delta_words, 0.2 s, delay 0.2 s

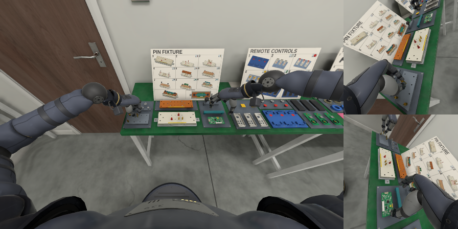R 243 431 373, 0 100 0, -83 0 56, 74, tips 15 2 125, 23 91 125, 7 91 125, -10 40 66, -22 39 59. L -177 458 362, 0 100 0, -70 0 -72, 0, tips 15 -38 124, 16 -55 126, 6 -44 64, -10 -41 57, -22 -41 52. Base. Head 0 52. Camera 1348, 0 79 62, 100 0 0

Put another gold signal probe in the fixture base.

R right 0 close 1t500500499i499500500m500500500r500500500l500500500 L right 93 away 6 tipaway 0t501491497i502510497m500499498r500499499l500499499 B500500500 E499500
